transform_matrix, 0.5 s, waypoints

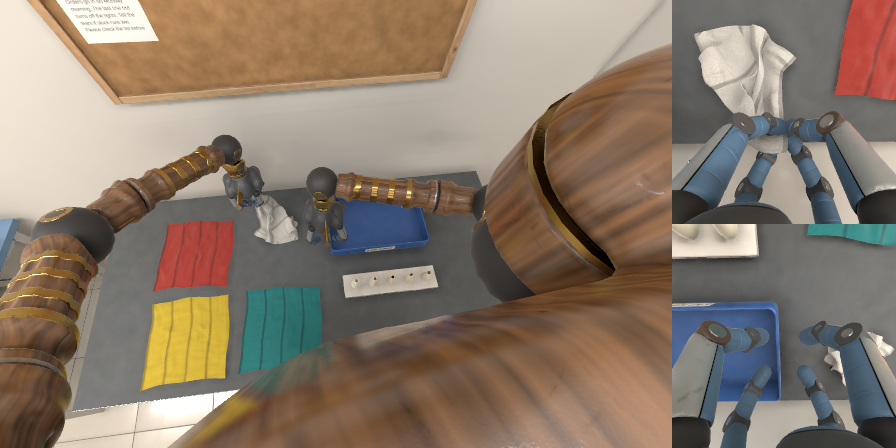R 473 -191 958, 0 0 -100, 92 39 0, 61, tips 0 -40 178, 40 0 179, 0 40 179, -40 0 179. L 714 -11 931, 0 0 -100, -40 92 0, 4, tips 0 12 175, 11 3 175, -2 -12 175, -10 0 174. Base. Head -28 64. Camera 93 -31 1861, 38 -20 -90, -46 -89 0
right matrix: -0.391 0.920 -0.001 0.473 0.920 0.391 -0.002 -0.191 -0.002 -0.001 -1.000 0.958; gripper: 0.061; thumb: 0.000 -0.040 0.178; index: 0.040 0.000 0.179; middle: 0.000 0.040 0.179; ring: -0.040 0.000 0.179
left matrix: -0.919 -0.395 0.005 0.714 -0.395 0.919 -0.003 -0.011 -0.003 -0.005 -1.000 0.931; gripper: 0.004; thumb: 0.000 0.012 0.175; index: 0.011 0.003 0.175; middle: -0.002 -0.012 0.175; ring: -0.010 0.000 0.174
base: 0.000 0.000 0.000
head: -0.480 1.119

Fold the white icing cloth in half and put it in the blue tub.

right matrix: -0.391 0.920 -0.001 0.473 0.920 0.391 -0.002 -0.191 -0.002 -0.002 -1.000 0.958
left matrix: -0.919 -0.395 -0.001 0.692 -0.395 0.919 -0.004 0.001 0.002 -0.003 -1.000 1.004; gripper: 0.000; thumb: 0.000 0.000 0.167; index: -0.009 0.000 0.161; middle: 0.000 0.010 0.161; ring: 0.009 0.000 0.161
